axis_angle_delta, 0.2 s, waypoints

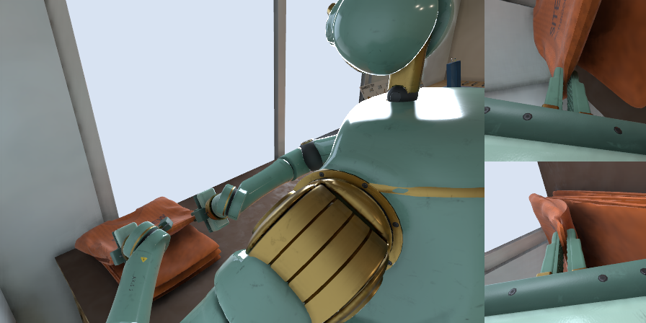R 578 -30 136, 82 -9 -56, -56 6 -83, 7. L 600 198 138, 82 -8 -56, -56 6 -83, 8. Base. Camera -43 449 632, 61 -69 -39, -76 -65 -5

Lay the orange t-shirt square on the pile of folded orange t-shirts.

right position: -1.3 0.1 -1.3; rotation: -0.53 0.85 0.05 0.7; gripper: 0.4
left position: -1.3 0.1 -1.4; rotation: 0.16 0.99 0.01 0.1; gripper: 0.5
base: 0.0 0.0 0.0
